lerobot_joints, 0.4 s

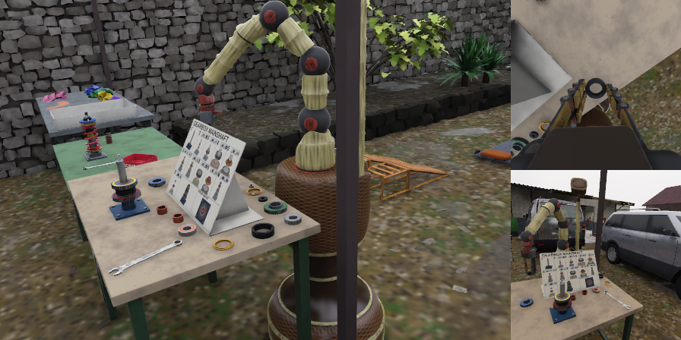R joints 49 -2 32 104 1 46 -12, 338 -346 117, 0 2 -100, -60 -80 -1, 43. Torso joints 106. Base. Camera 985 1333 670, -42 -84 -35, -88 48 -7
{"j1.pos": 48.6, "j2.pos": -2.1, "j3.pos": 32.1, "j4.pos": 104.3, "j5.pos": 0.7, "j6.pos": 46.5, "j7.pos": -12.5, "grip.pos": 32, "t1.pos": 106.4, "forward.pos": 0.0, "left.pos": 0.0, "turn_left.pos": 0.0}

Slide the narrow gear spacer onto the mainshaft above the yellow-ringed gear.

{"j1.pos": 42.5, "j2.pos": 6.5, "j3.pos": 27.4, "j4.pos": 92.3, "j5.pos": 0.3, "j6.pos": 54.1, "j7.pos": -6.1, "grip.pos": 26, "t1.pos": 106.5, "forward.pos": 0.1, "left.pos": 0.0, "turn_left.pos": 0.0}
